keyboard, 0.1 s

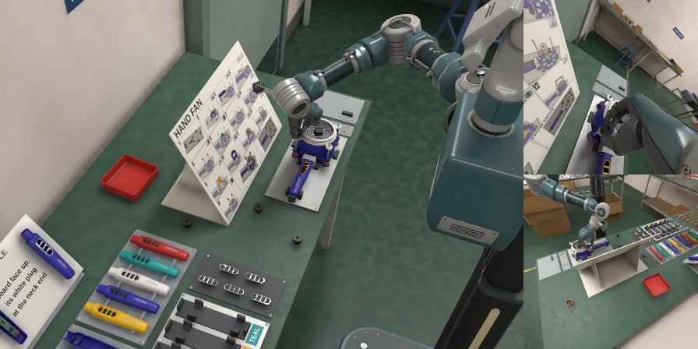R 156 1106 1243, 0 100 1, 51 0 86, 19, tips 16 30 125, 24 63 125, 6 64 125, -10 43 56, -22 42 51. Base. Camera 1963, 4 72 69, 100 -5 0

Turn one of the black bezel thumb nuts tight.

> w1 z5 thumb 0 -2 0 index 0 2 0 middle 0 2 0
